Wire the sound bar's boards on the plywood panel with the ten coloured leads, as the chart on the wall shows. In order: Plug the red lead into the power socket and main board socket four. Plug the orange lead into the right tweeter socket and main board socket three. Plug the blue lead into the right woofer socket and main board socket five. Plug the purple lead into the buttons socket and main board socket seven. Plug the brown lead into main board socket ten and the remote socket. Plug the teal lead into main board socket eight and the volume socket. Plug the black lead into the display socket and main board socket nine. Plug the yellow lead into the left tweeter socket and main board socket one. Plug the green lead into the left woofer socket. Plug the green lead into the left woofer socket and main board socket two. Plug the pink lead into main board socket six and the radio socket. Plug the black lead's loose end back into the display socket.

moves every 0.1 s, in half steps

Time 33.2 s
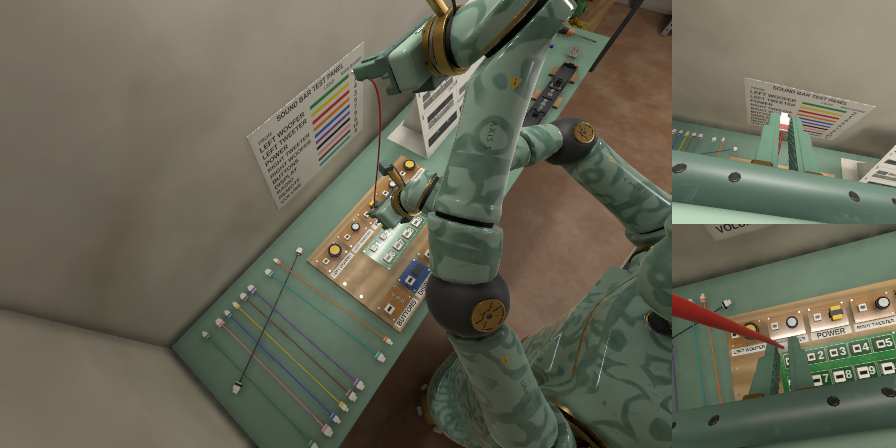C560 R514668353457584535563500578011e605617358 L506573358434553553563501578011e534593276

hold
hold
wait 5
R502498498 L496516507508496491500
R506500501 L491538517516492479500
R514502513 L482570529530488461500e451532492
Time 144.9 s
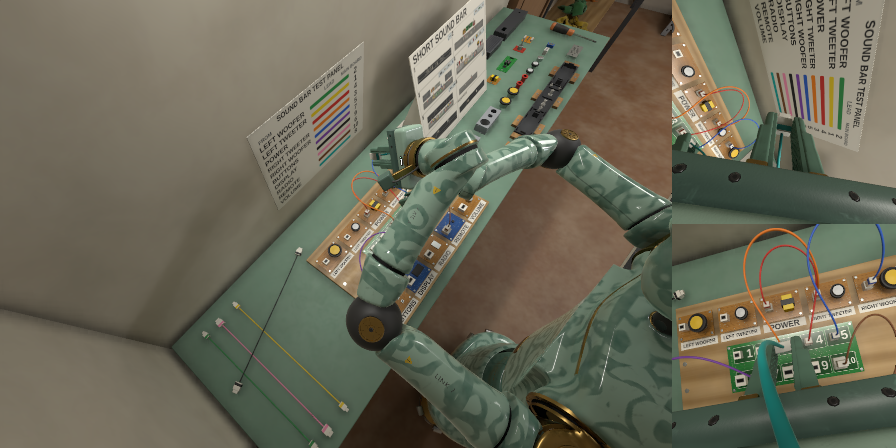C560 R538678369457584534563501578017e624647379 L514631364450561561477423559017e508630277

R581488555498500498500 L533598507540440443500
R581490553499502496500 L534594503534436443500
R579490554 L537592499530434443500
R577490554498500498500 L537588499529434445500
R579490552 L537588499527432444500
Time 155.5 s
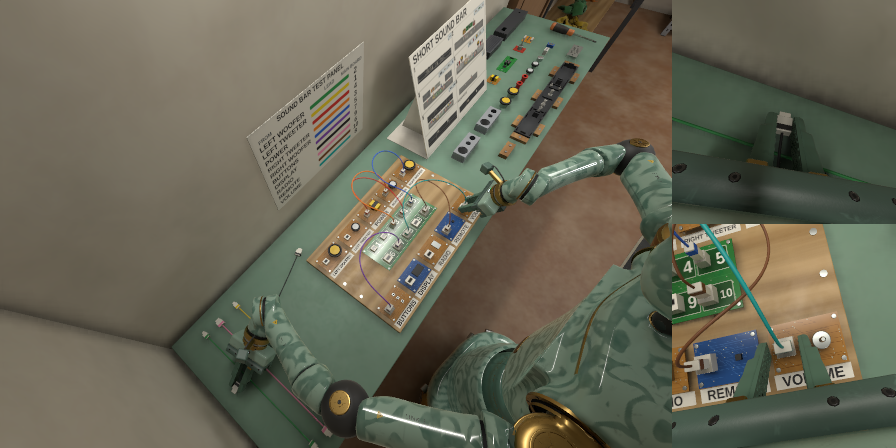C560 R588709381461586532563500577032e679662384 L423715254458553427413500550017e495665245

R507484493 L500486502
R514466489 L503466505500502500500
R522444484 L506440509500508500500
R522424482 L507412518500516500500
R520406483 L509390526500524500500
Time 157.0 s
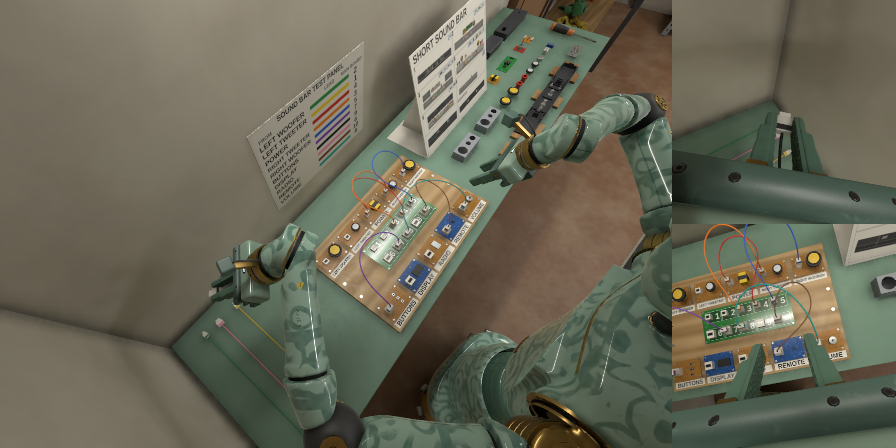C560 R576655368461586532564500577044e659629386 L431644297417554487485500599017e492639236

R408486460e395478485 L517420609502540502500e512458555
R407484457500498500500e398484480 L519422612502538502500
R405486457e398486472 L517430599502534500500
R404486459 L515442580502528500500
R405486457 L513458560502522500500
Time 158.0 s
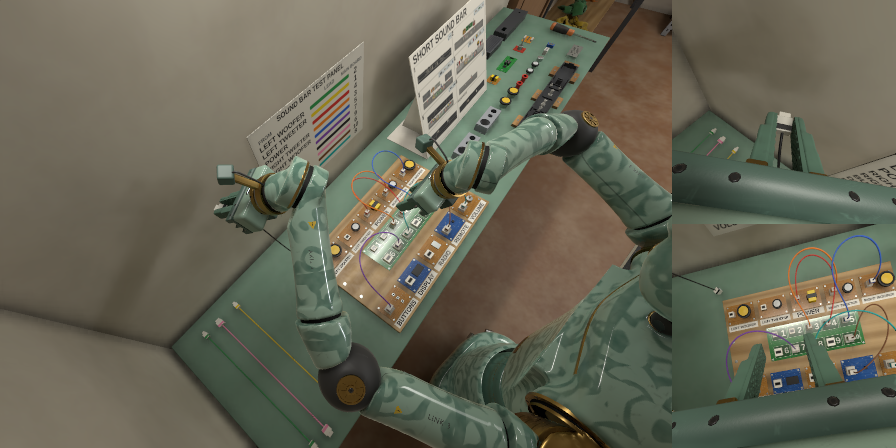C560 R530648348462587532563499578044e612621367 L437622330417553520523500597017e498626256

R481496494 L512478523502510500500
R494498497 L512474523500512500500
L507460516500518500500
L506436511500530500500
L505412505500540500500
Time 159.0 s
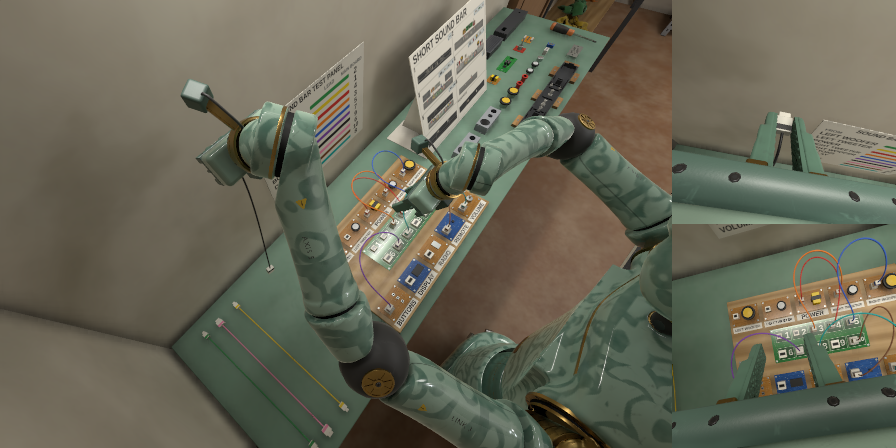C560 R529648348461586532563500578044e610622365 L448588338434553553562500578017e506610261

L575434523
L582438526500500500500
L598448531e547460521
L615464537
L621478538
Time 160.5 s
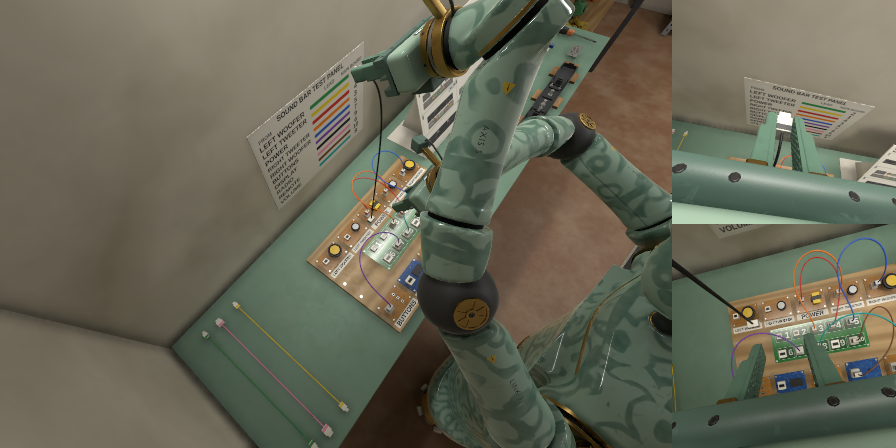C560 R529648348461586532562500578044e610622365 L505573357434553554563499578017e532595277

hold
hold
hold
hold
hold
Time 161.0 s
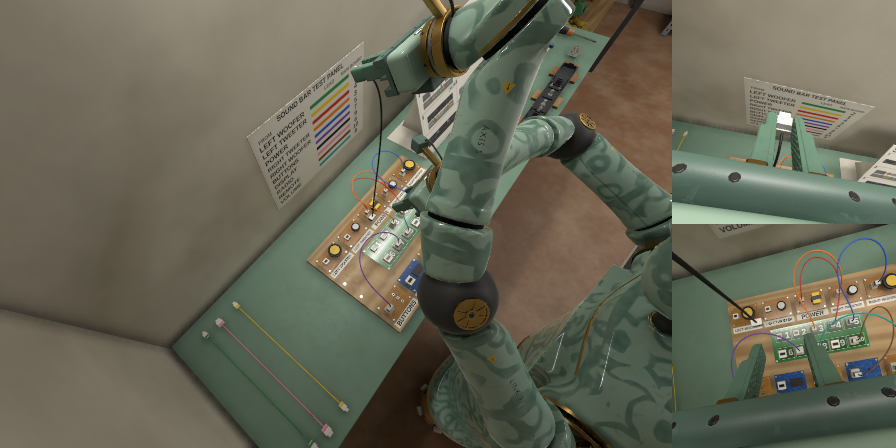C560 R529648348461586532562500578044e610622365 L505573357434553554563499578017e532595277

hold
hold
hold
hold
hold
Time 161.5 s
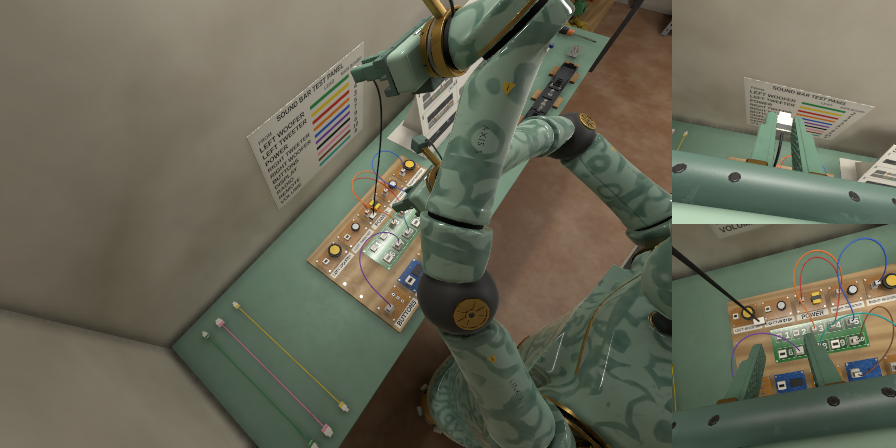C560 R529648348461586532563500578044e610622365 L505573357434553554563499578017e532595277

hold
hold
hold
hold
hold
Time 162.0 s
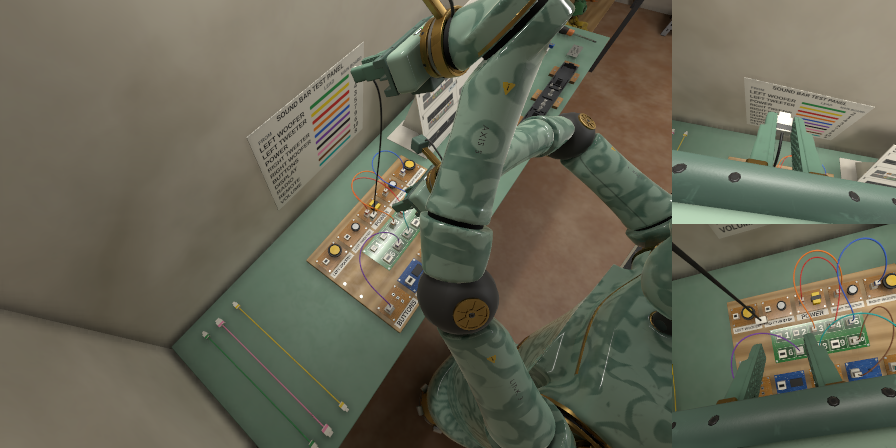C560 R529648348461586532562500578044e610622365 L505573357434553554563499578017e532595277

hold
hold
hold
hold
hold
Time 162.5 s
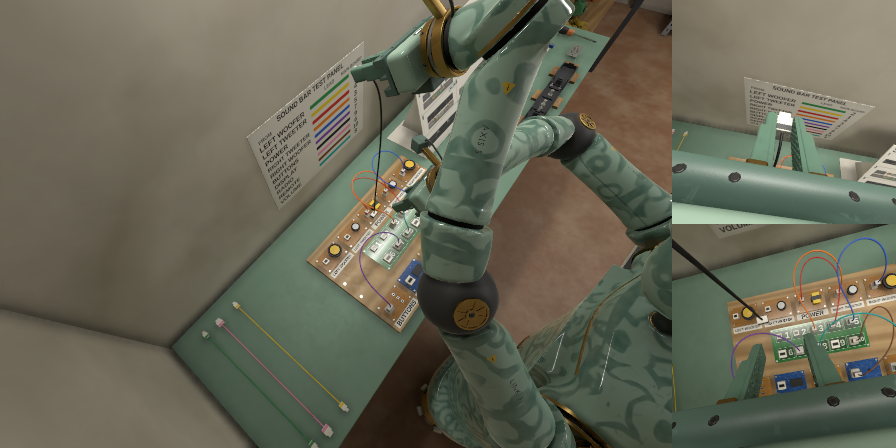C560 R529648348461586532562500578044e610622365 L505573357434553554563499578017e532595277

hold
R493510496
R483522495
R467542493502500502500
R455556491503500505500
R452560497
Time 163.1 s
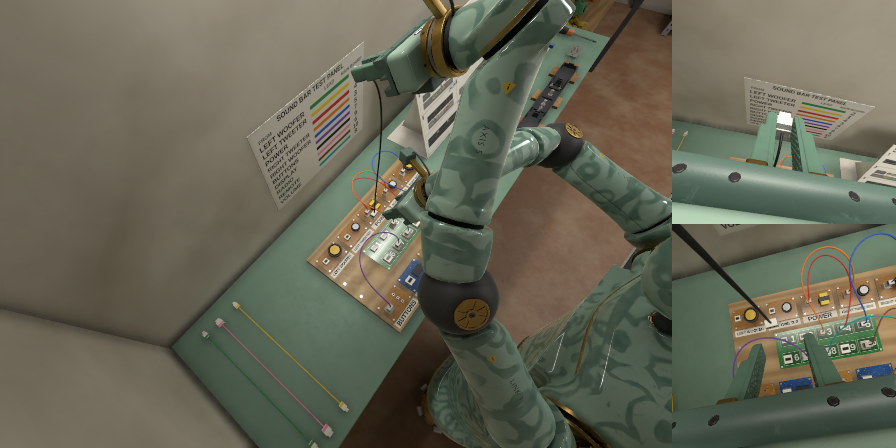C560 R522656347460586532563500578044e605627363 L505573357434553554563499578017e532595277

R455554503502500502500
R463542511
R473528515
R484512511
R493504505
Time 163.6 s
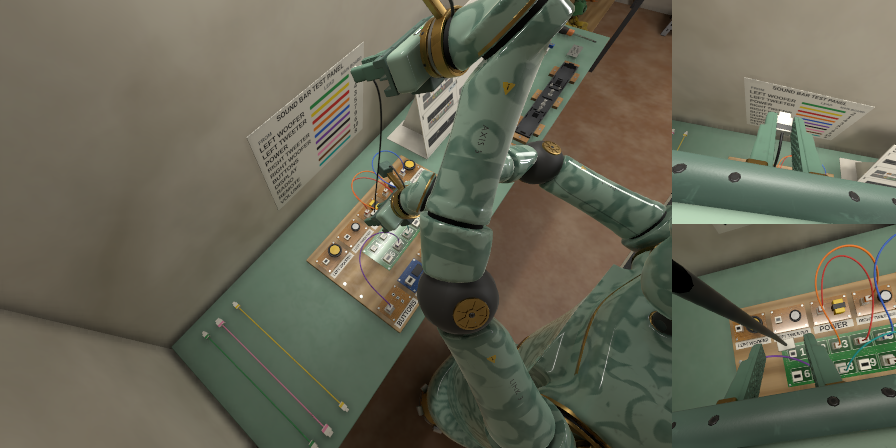C560 R514666350459585533563500578044e600635360 L505573357434553554563499578017e532595277

hold
hold
R502498500500500500460
R502498500500500500460
R500498500500500500461
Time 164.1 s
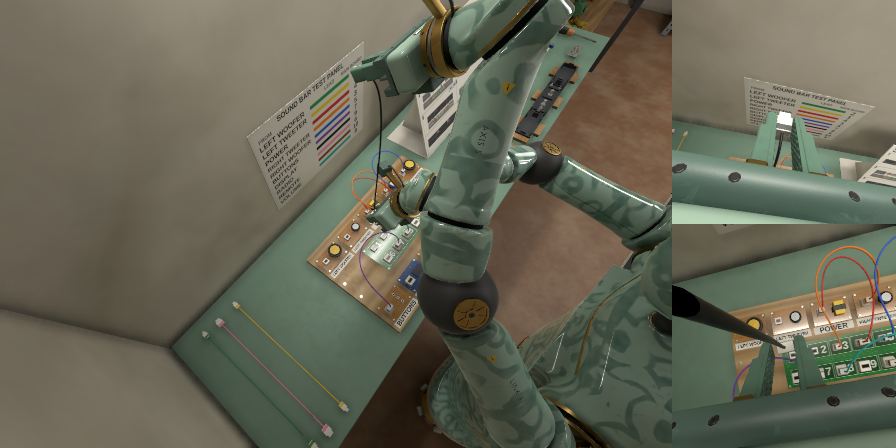C560 R513666350459585533563500578017e601635360 L505573357434553554563499578017e532595277

R500498498
hold
hold
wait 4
L500516498506498491500
R504500501 L498538498514498478500e455520481
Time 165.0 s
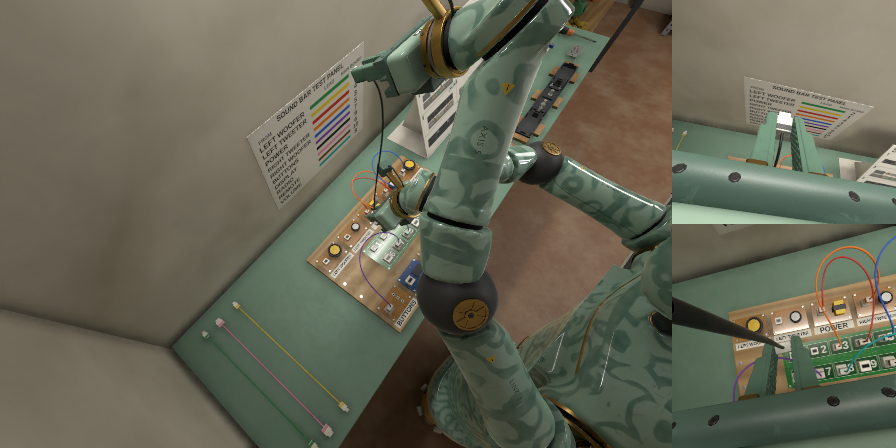C560 R513666350459585533563500578017e600635360 L505574357435553554563497578017e530595277

R511502504 L490572498528498459500e419544466
R520504510 L488600500540496441500
R535506519 L488618500548496430500
R546508525 L490624500551496426500
R551508528 L490626498551496426500
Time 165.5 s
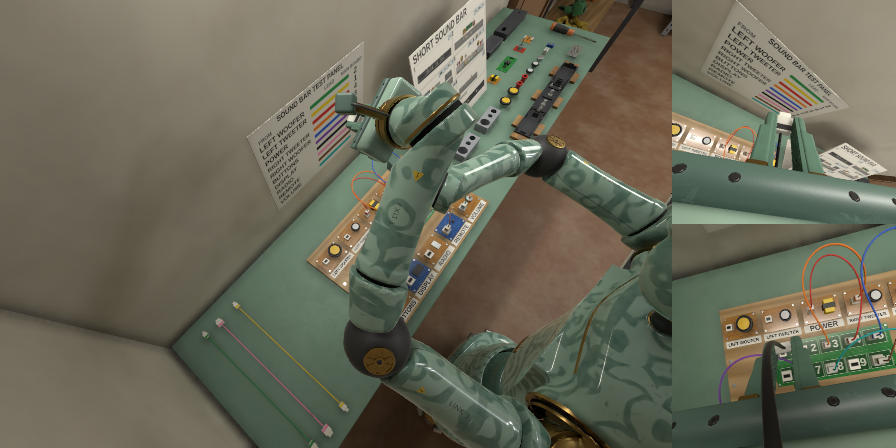C560 R520668354459585533563500578017e606636366 L502599357461556573544441568017e506616265

R553508529 L488626498549494426500
R553510529498502498500 L491620494545486427500
R553510529 L498610491538476430500
R555510529 L509602485526460432500
R555510529500500498500 L514592480511446433500
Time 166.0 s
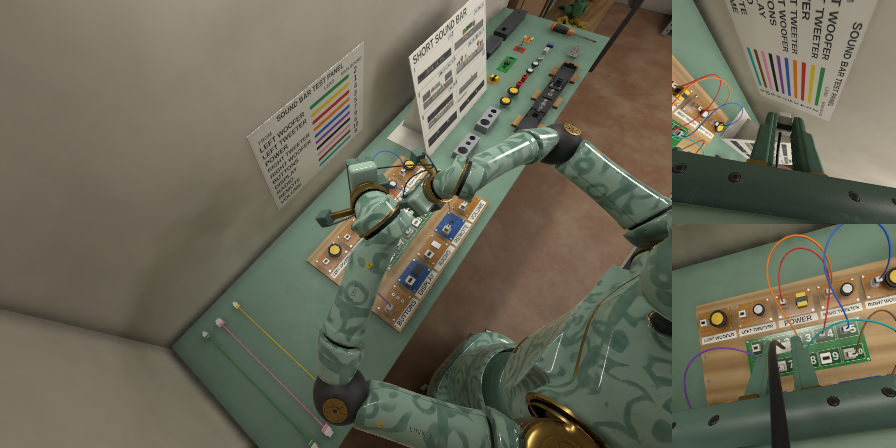C560 R534670361460585533563500578017e619638376 L501630356478543588484410540017e494646250

R555510531e548514528 L516586479501438431500
R553510531e550518526 L519582477499436431500
R551510528500502498500 L519582477499436433500
R552510526 L519584475497434432500
R546518523 L521584474497434432500
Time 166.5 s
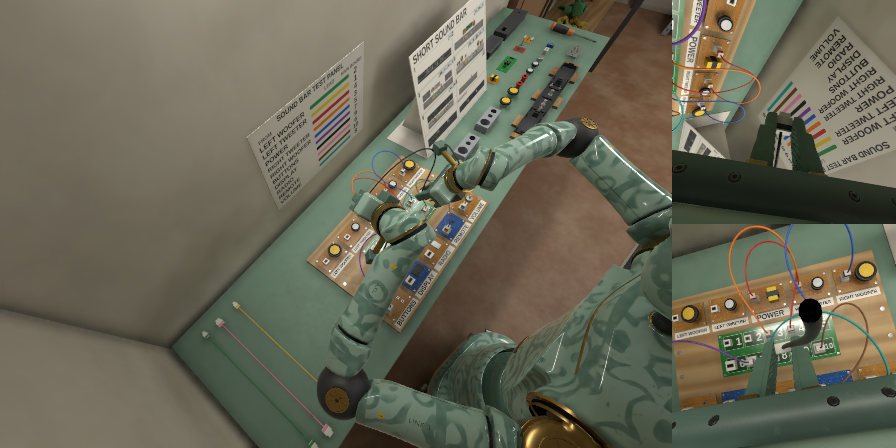C560 R548673369461586533563499577017e632641383 L505652350464560571420441509017e495650253

R535524519 L528582471501434435500
R520522512 L538576461502438447500
R507516504 L552572451502442458500
R502508498 L564566445502446468500
L570564442501446472500
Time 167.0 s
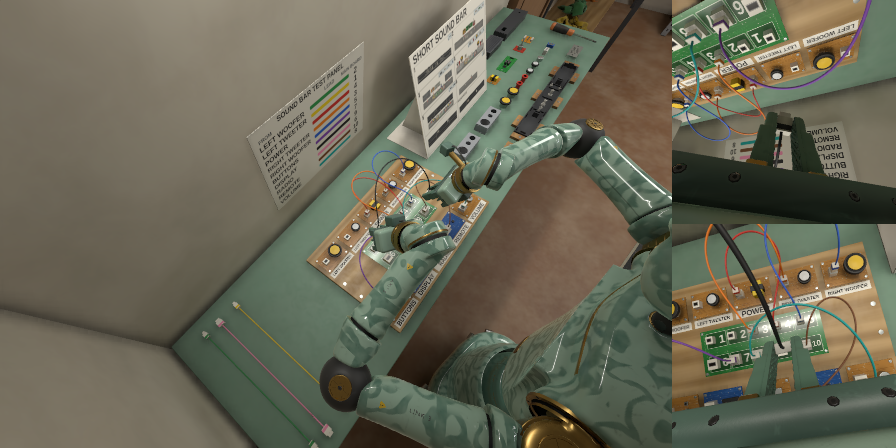C560 R553678372461586533563499577017e638644385 L516673340461576552410481460017e496651255

R502498498498500500500 L573564441501446474500
L573564441501448476500
R500498500500500500500 L568566442500452478500
L561568449502460482500
L551566459500474488500
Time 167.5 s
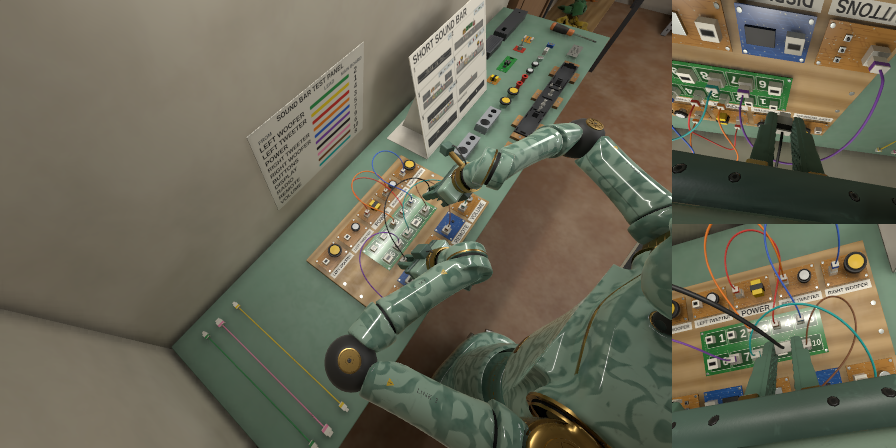C560 R553678372461586533563499577017e638644385 L534690325458583536433499425017e499646263

L539560469500488492500e509530516
L525550478e507536507
L515538487e506530503
L509524494e504518503
L507514497e504512503
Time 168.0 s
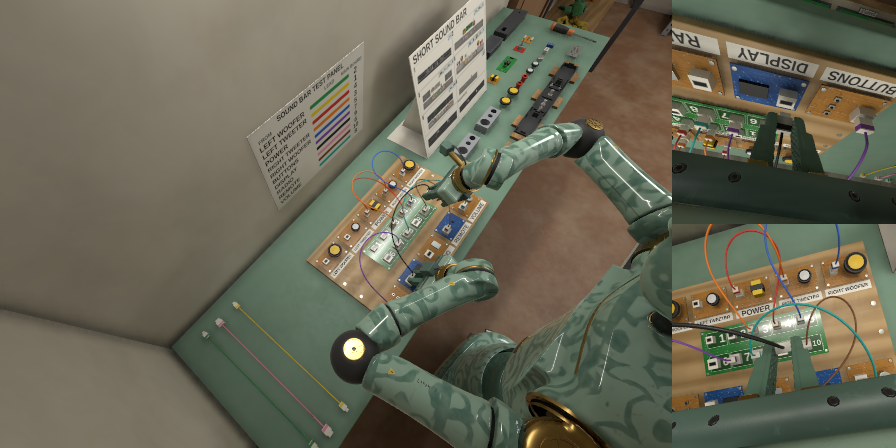C560 R553678372461586533563499577017e638644385 L540703320459585534437501422017e500653266

Le502506500
L500500498
hold
hold
L500504500
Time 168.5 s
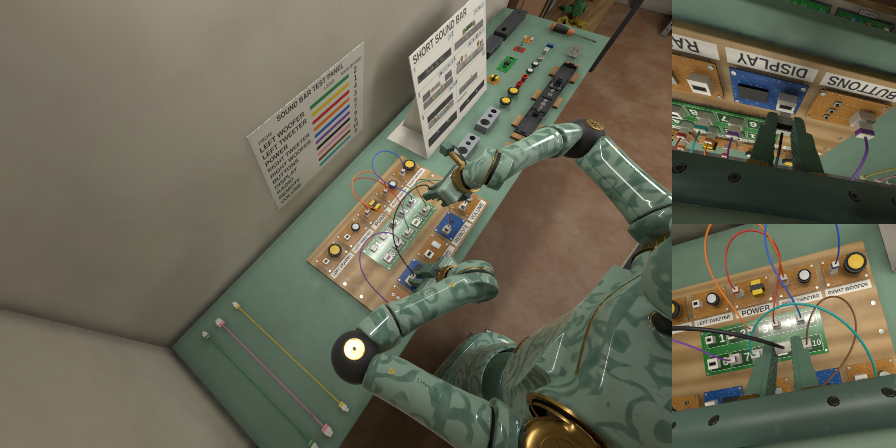C560 R553678372461586533563499577017e638644385 L540703320459585534437501422017e500654265

L498508500502498500500
L498512500
L500514500
L500516500
L500518500
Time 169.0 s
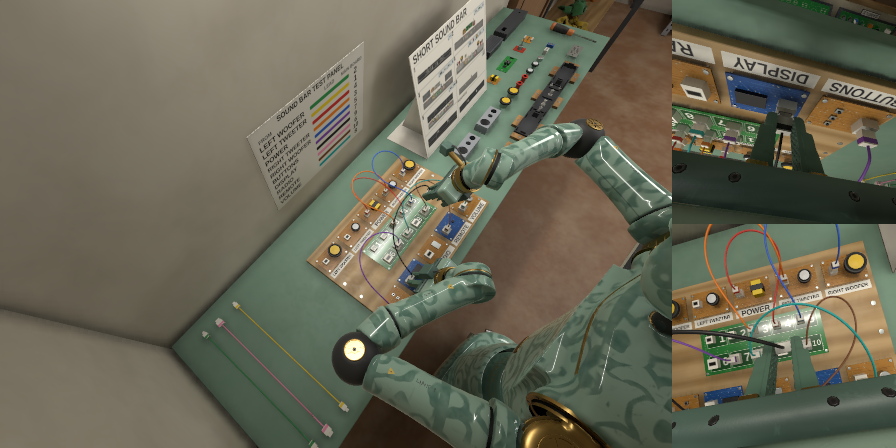C560 R553678372461586533563499577017e638644385 L540706320458584534438501421017e501657265

L498522500
L498526500
hold
L498518500
L500508498
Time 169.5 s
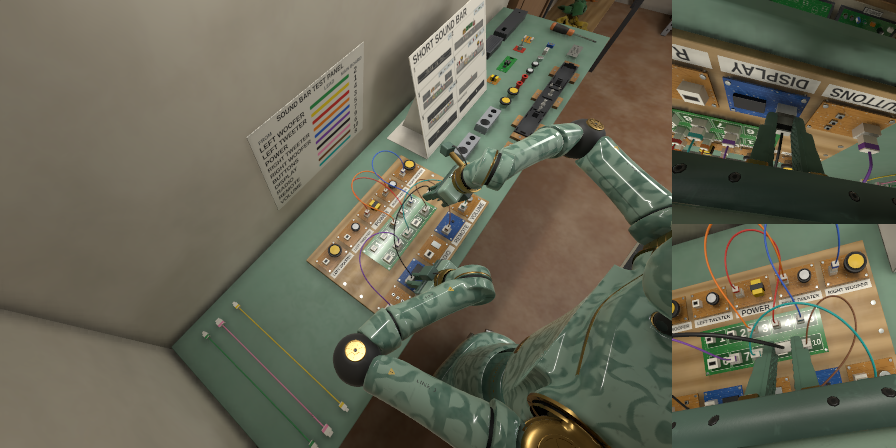C560 R553678372461586533563499577017e638644385 L540708320458583535438502422017e501658265

L500502498
L500500498
hold
hold
hold
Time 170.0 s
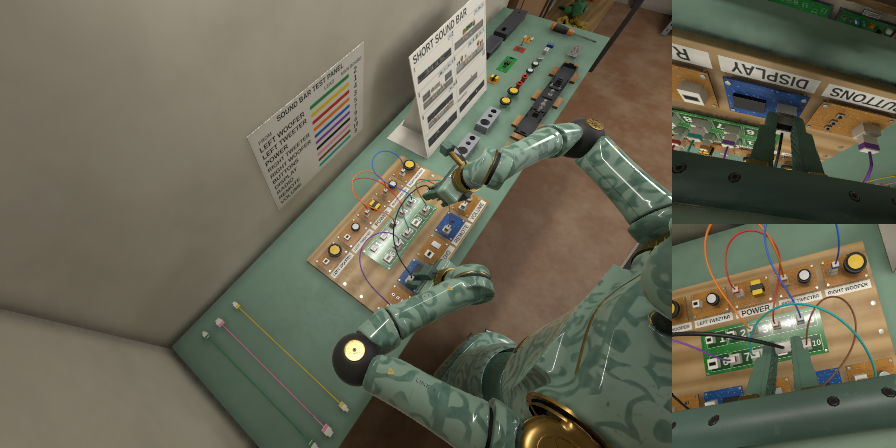C560 R553678372461586533563499577017e638644385 L540708320458584535438502422017e501658265

L500500498500500500515
hold
hold
hold
L502496498
L505490495
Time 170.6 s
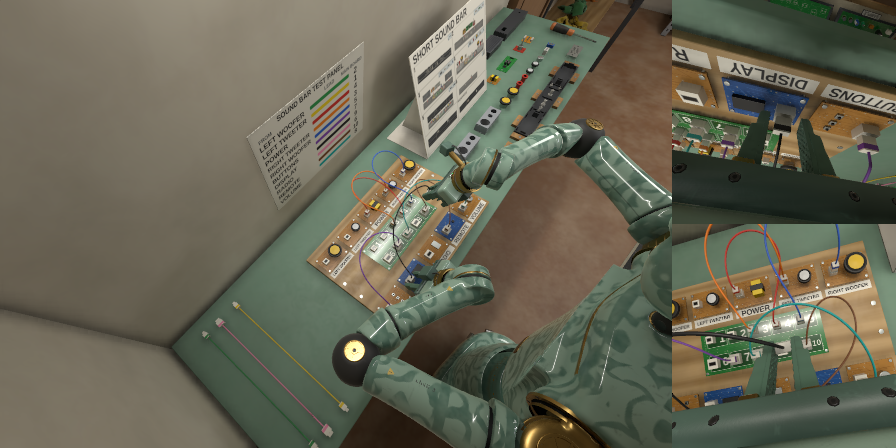C560 R553678372461586533563499577017e638644385 L540708320458584535438502422032e501658265

L510478492
L517458485
L522438482
L518420483498502502500e505424515
L506412489495508503496
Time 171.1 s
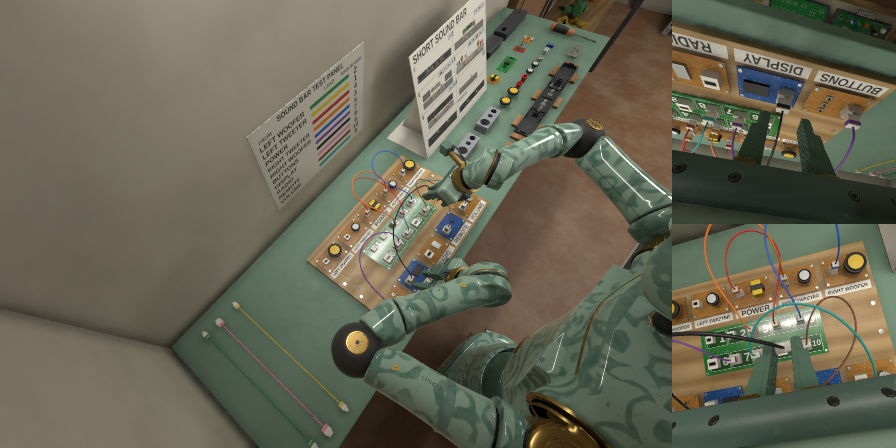C560 R553678372461586533563499577017e638644385 L544695317458584535437501422032e501645268

R500502498 L476422495490522508500
R499508496 L442438503484538517500
R492530488 L409458509477556524500e465542420
R487554483 L387470513472568529500e465574410
R485576483 L377478513471572533500
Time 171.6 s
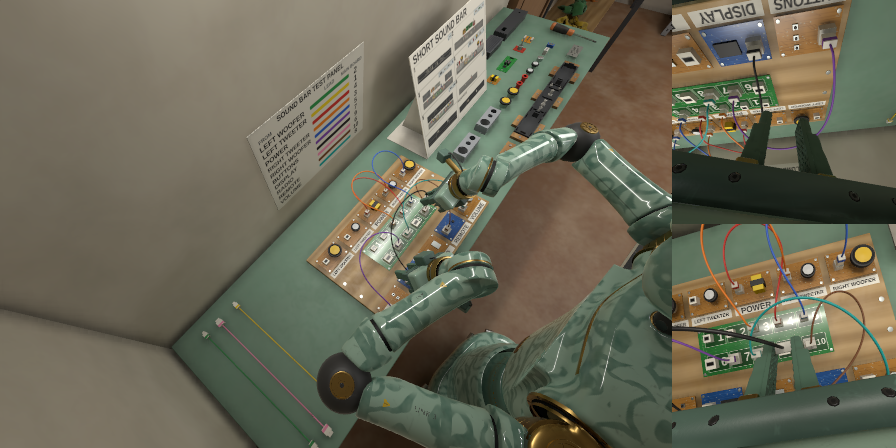C560 R551684370461586533564499577017e636648384 L527680318459583537414478453028e494646252

R487584485 L377480513471572533500
R494574491 L377478513471572535500
R499560494 L375478512471574535500
R500542498 L375478514471574535500
R500526500 L377480513471572533500
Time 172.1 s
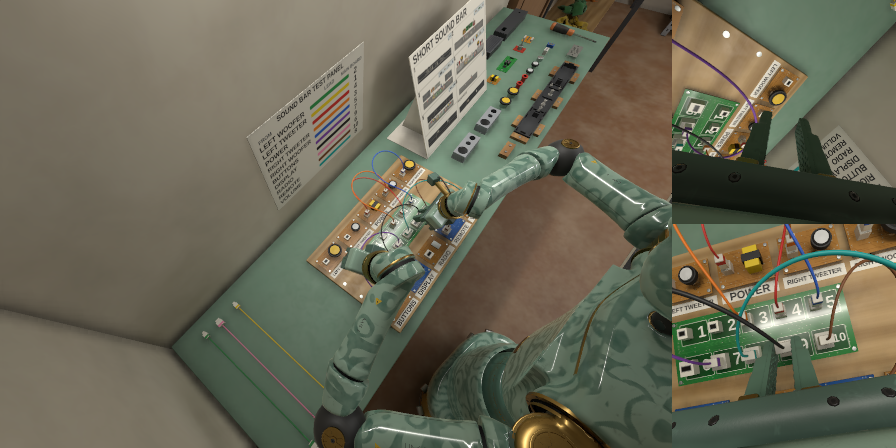C560 R549702368461586533563499577017e635659382 L495675321460582541417449523028e493660237

R502514500 L379488505470574539500
R502506498 L381502493467574544500e506530479
L387524474465572552500
L394542457464570560500
L398550449463570564500
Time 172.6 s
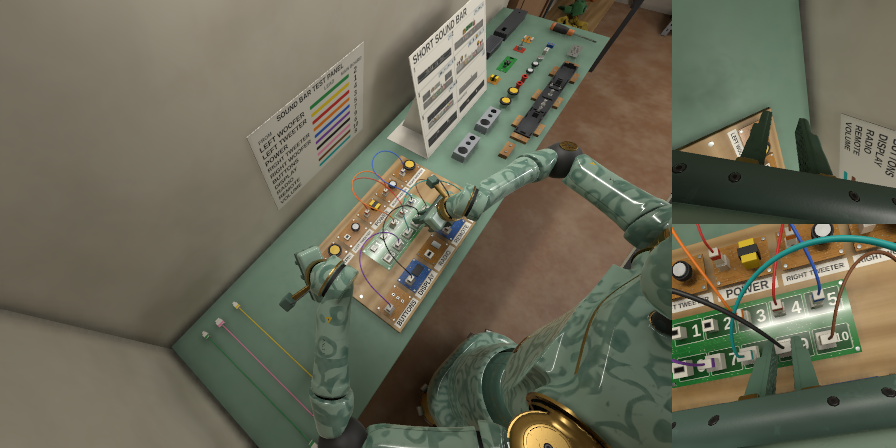C560 R549704368461586533563499577017e635661382 L465678317454578542476443579028e494666228

L400552448463570564500
L402554448465568564500
L404554451468562561500
L414554461474548550500
L426552473482534539500
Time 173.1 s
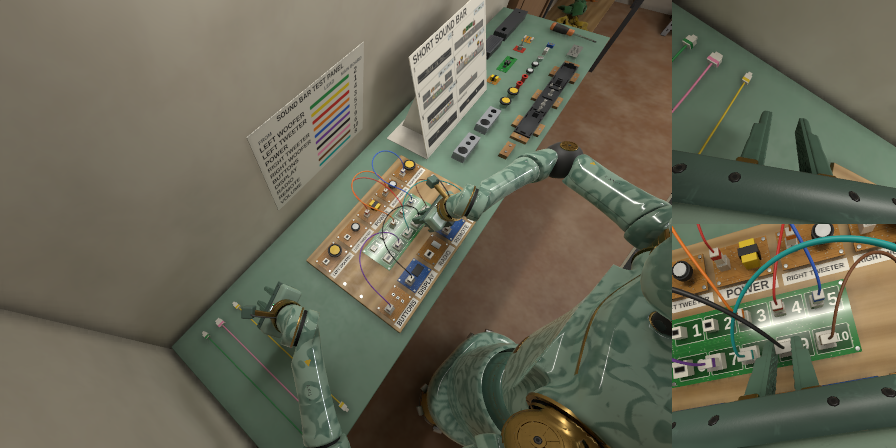C560 R549704368461586533563499577017e635660382 L440691305442565549547477585028e497669211

L434552485488520530500
L437550490491512525500
L442548493494510521500
L448546494494510519500
L460536494497506516500
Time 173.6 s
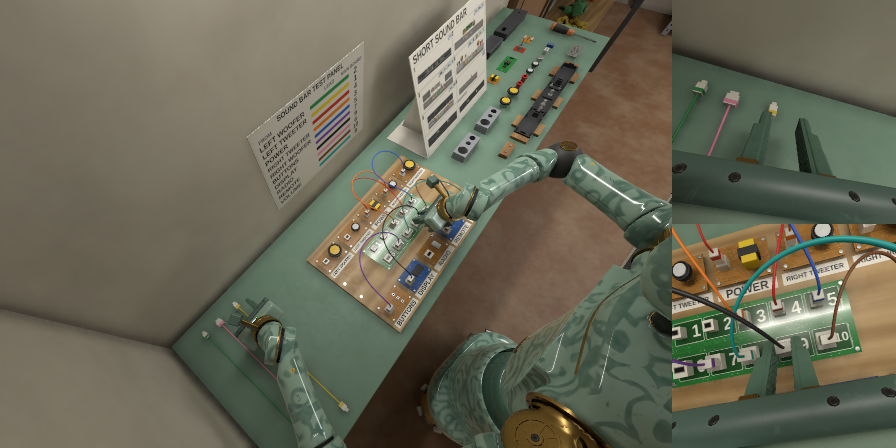C560 R549704368461586533563499577017e635660382 L423704302435556552561496579028e498673212

L476524497498504510500
L490514500499502506500
hold
hold
hold
